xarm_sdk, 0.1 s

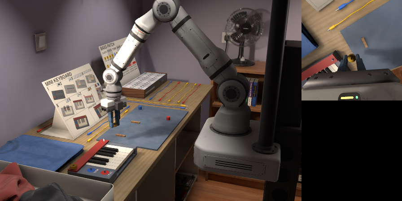R 570 -11 97, 0 0 -100, -44 -90 0, 25. Base. Camera -66 1389 718, 30 -90 -32, -95 -32 0
arm.set_servo_cartesian([570.0, -11.0, 96.7, 179.9, -0.3, -26.0])
arm.set_gripper_position(190)
base.move(0.0, 0.0, 0.0)

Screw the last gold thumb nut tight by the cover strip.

arm.set_servo_cartesian([572.5, 45.3, 95.9, 180.1, 0.1, -12.8])
arm.set_gripper_position(1)
base.move(0.3, 0.0, 0.0)
